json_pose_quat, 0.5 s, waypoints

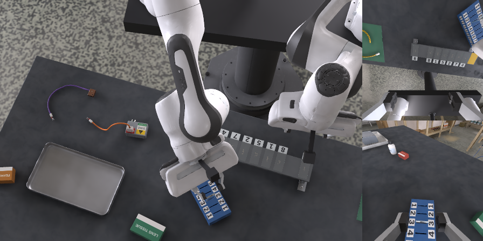R 783 -99 113, 66 52 -54, 64 -77 5, 42. L 641 115 267, 0 0 -100, 0 -100 0, 80. Camera 1197 -73 1573, -38 -9 -92, -16 99 -3
{"right": {"position": [0.783, -0.099, 0.113], "rotation": [0.144, -0.821, -0.308, -0.459], "gripper": 0.042}, "left": {"position": [0.641, 0.115, 0.267], "rotation": [0.000, 1.000, 0.000, 0.000], "gripper": 0.080}}

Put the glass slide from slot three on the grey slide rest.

{"right": {"position": [0.784, -0.100, 0.082], "rotation": [0.153, -0.827, -0.274, -0.466]}}
